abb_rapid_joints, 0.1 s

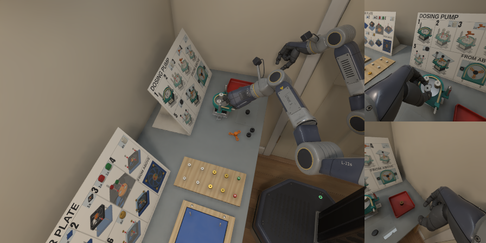R joints 36 -3 7 129 12 -84 24, 371 -379 988, 35 24 -91, 57 -82 0, 15, tips 15 26 124, 15 68 126, 6 43 74, -10 40 66, -21 39 60. L joints -47 45 -19 46 -35 -73 127, 542 -203 902, 42 -40 -81, -69 -72 0, 5, tips 16 -33 124, 16 -62 125, 7 -45 63, -10 -43 56, -22 -42 51. Torso joints 654. Base. Camera 422 451 1635, 30 -51 -81, -92 -38 -9
T_ROB_R: MoveAbsJ [36.1,-3.2,6.9,129.4,12.2,-83.9,24.2], vmax, fine, tool0;
T_ROB_R: g_MoveTo 14.7;
T_ROB_R: Set_thumb [14.9,25.7,124.0];
T_ROB_R: Set_index [14.8,67.7,125.6];
T_ROB_R: Set_middle [5.9,43.2,73.9];
T_ROB_R: Set_ring [-9.9,40.4,65.8];
T_ROB_R: Set_little [-21.3,39.4,59.6];
T_ROB_L: MoveAbsJ [-46.6,44.7,-19.0,45.9,-34.5,-73.2,126.9], vmax, fine, tool0;
T_ROB_L: g_MoveTo 4.8;
T_ROB_L: Set_thumb [15.9,-33.4,124.2];
T_ROB_L: Set_index [16.0,-62.0,124.8];
T_ROB_L: Set_middle [6.8,-44.5,62.9];
T_ROB_L: Set_ring [-10.5,-43.1,55.8];
T_ROB_L: Set_little [-22.0,-41.6,51.2];
Set_torso [654.3];
Set_base [0.0,0.0,0.0];

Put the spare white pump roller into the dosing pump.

T_ROB_R: g_MoveTo 14.4;
T_ROB_R: Set_thumb [14.9,25.5,124.0];
T_ROB_R: Set_index [14.6,67.3,125.5];
T_ROB_R: Set_middle [6.2,43.0,73.8];
T_ROB_R: Set_ring [-10.0,40.4,65.7];
T_ROB_R: Set_little [-21.1,39.5,59.6];
T_ROB_L: MoveAbsJ [-46.8,44.6,-19.1,44.9,-34.7,-72.5,127.7], vmax, fine, tool0;
T_ROB_L: g_MoveTo 0.0;
T_ROB_L: Set_thumb [17.2,-44.3,121.1];
T_ROB_L: Set_index [17.4,-52.0,121.7];
T_ROB_L: Set_middle [6.8,-44.6,62.8];
T_ROB_L: Set_ring [-10.7,-43.4,55.6];
T_ROB_L: Set_little [-21.3,-40.7,52.0];
Set_base [0.2,0.0,0.0];
